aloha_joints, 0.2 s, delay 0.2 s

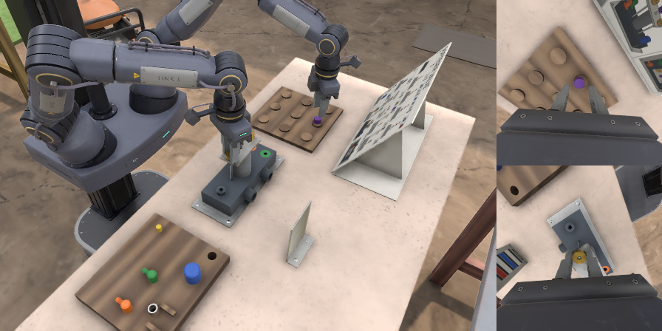R joints -14 40 20 75 -31 80 -25, 510 -46 148, 0 0 -100, -90 43 0, 25. L joints 5 42 -5 66 -17 71 -138, 580 320 71, 0 0 -100, 71 -70 0, 37. Torso joints 436. Base. Camera 890 -570 806, -36 57 -73, 84 54 1
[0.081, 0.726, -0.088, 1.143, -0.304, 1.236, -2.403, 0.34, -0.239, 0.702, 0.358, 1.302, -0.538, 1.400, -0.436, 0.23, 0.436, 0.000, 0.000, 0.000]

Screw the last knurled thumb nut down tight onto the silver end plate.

[0.081, 0.726, -0.088, 1.142, -0.304, 1.237, -2.404, 0.34, -0.346, 0.680, 0.178, 1.309, -0.433, 1.355, 0.386, 0.12, 0.436, 0.000, 0.000, 0.000]
